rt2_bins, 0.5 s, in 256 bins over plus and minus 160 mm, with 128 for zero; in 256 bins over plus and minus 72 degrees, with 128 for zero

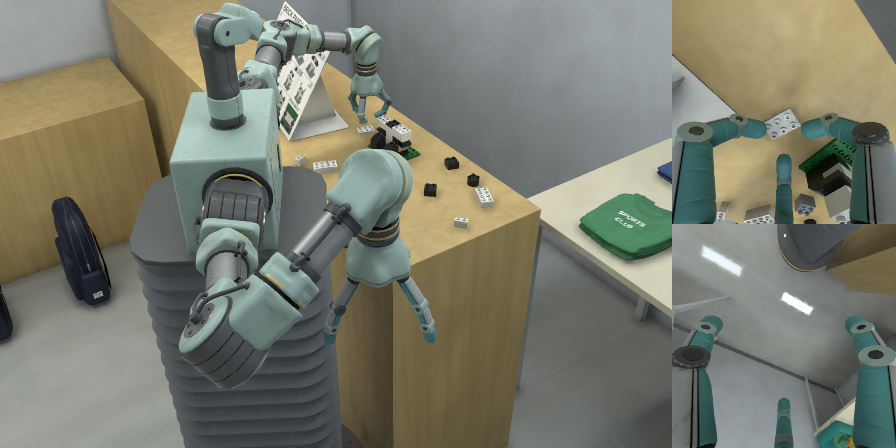R 278 -440 1292, 0 0 -100, 89 46 0, 142, tips 0 -82 147, 71 41 147, -71 41 147. L 312 715 990, 0 0 -100, 98 19 0, 42, tips 0 29 133, 25 -15 133, -25 -15 133. Base. Camera 240 -1233 2048, -2 80 -59, 100 -2 -5

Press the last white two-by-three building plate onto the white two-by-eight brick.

0 128 128 128 128 128 128 0 128 128 128 128 128 128 128 128 128 128 127 125 128 128 128 179 128 128 128 128 128 128 128 128 128 128 128 128
